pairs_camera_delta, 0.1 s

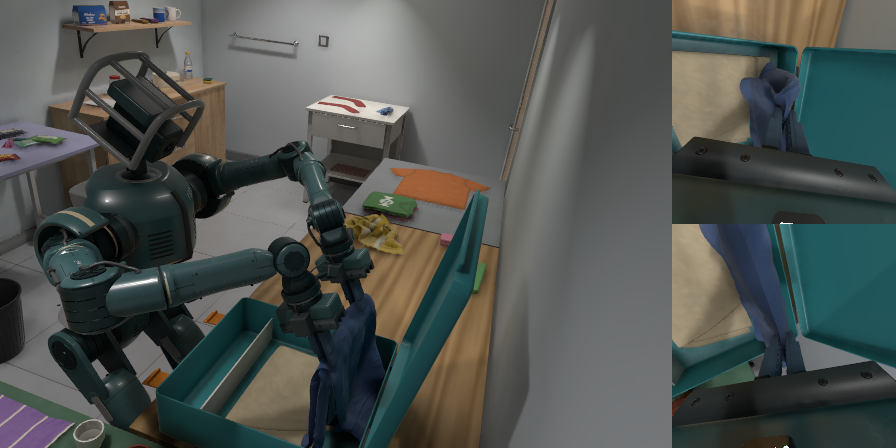R -14 243 886, 32 90 29, 88 -17 -44, 8. L 47 173 1047, 31 91 28, 83 -12 -54, 7. Base. Camera 1646, 9 -89 -45

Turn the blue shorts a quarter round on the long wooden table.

R: position x=+0 y=+0 z=+0 rotation rx=-0.1 ry=+0.0 rz=-0.1 grip=-3 | L: position x=+0 y=+0 z=+0 rotation rx=+0.0 ry=-0.1 rz=+0.0 grip=-1 | base forward=+0 left=+0 turn_left=+0.0
